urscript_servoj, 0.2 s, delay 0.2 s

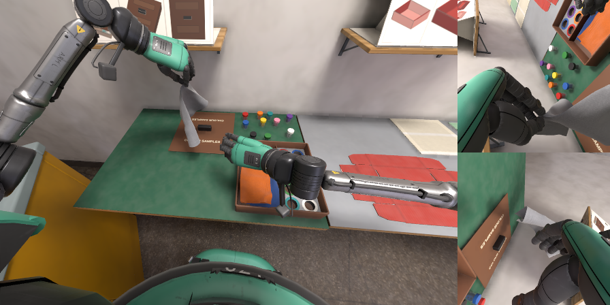R joints 72 51 -93 136 5 -42 1, 424 15 204, 85 9 -52, -9 100 3, 80, tips 14 -1 125, 21 94 126, 4 94 126, -13 95 122, -28 96 107. L joints 61 54 -33 103 -93 75 119, 552 208 336, 54 4 -84, -6 100 1, 0, tips 14 -36 123, 22 -48 125, 4 -46 126, -13 -47 122, -28 -49 109. Torso joints 273. Base. Head 8 46. Camera 120 11 561, 62 10 -78, 14 -99 -1
servoj([1.2646, 0.8937, -1.6274, 2.3713, 0.0947, -0.7367, 0.0113]) # right
rq_move(42) # right
set_thumb([0.014, -0.001, 0.125]) # right
set_index([0.021, 0.094, 0.126]) # right
set_middle([0.004, 0.094, 0.126]) # right
set_ring([-0.013, 0.095, 0.122]) # right
set_little([-0.028, 0.096, 0.107]) # right
servoj([1.0680, 0.9432, -0.5782, 1.8053, -1.6279, 1.3013, 2.0803]) # left
rq_move(255) # left
set_thumb([0.014, -0.036, 0.123]) # left
set_index([0.022, -0.048, 0.125]) # left
set_middle([0.004, -0.046, 0.126]) # left
set_ring([-0.013, -0.047, 0.122]) # left
set_little([-0.028, -0.049, 0.109]) # left
set_torso([0.273])
set_base([0.000, 0.000, 0.0000])
set_head([0.1400, 0.8030])

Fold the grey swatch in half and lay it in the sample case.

servoj([1.3574, 0.8856, -1.6751, 2.2935, 0.2484, -0.5402, -0.0937]) # right
rq_move(50) # right
set_thumb([0.015, 0.001, 0.125]) # right
set_index([0.021, 0.093, 0.126]) # right
set_middle([0.004, 0.093, 0.125]) # right
set_little([-0.027, 0.096, 0.106]) # right
set_thumb([0.017, -0.052, 0.118]) # left
set_index([0.020, -0.037, 0.120]) # left
set_middle([0.005, -0.041, 0.123]) # left
set_little([-0.027, -0.050, 0.109]) # left
set_base([0.000, 0.000, -0.0003])
set_head([0.1413, 0.8030])
